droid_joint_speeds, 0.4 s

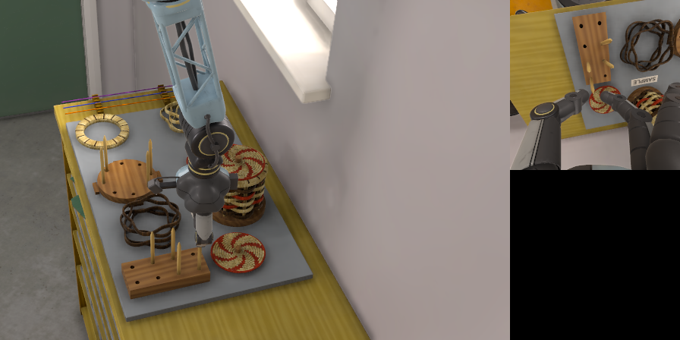R joints 30 60 11 109 -19 13 -78, 613 -183 157, 2 10 -100, 31 95 10, 19, tips 0 -23 176, 30 123 159, 0 20 178, -30 124 157. Torso joints 856. Base. Camera 119 -1235 1315, 38 66 -65, 89 -45 7

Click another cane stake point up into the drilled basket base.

[-0.02, 0.15, -0.03, -0.09, -0.02, -0.06, 0.01, 0.87, 0.000, 0.000, 0.000, 0.000, 0.000, 0.000, 0.000, 0.000, 0.000, 0.000, 0.000, 0.000, 0.001, 0.000, 0.000, 0.000]
